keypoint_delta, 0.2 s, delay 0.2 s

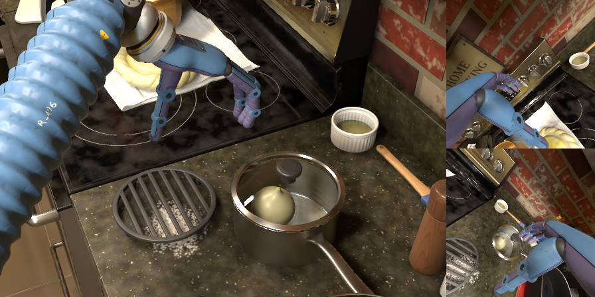R -44 524 667, 2 100 -2, 94 -1 33, 109, tips 15 -21 141, 23 103 143, 6 104 142, -11 105 138. L -34 446 1110, 0 100 0, -91 0 -41, 116, tips 15 27 139, 23 -111 142, 6 -111 142, -10 -112 137. Camera 1688, -1 65 76, 100 2 0

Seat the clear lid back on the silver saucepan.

R499500501496500499504500502t500499500i500500500m500500500r500500500 L499500500501500501501499501
